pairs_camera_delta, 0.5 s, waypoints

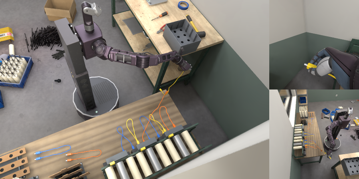R 420 -181 1523, 43 3 90, 64 69 -32, 10, tips 12 28 105, 20 50 105, 5 50 105, -9 36 47, -18 35 43. Base. Camera 2232, 8 -48 -87

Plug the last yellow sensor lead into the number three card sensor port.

position x=+11 y=-4 z=-11 grip=-9 thumb thumb_x=+4 thumb_y=+21 thumb_z=-8 index index_x=-2 index_y=-11 index_z=-4 middle middle_x=+0 middle_y=-9 middle_z=-5 ring ring_x=+0 ring_y=+0 ring_z=+0 little little_x=+1 little_y=-1 little_z=+1 | base forward=+0 left=+0 turn_left=+0.0
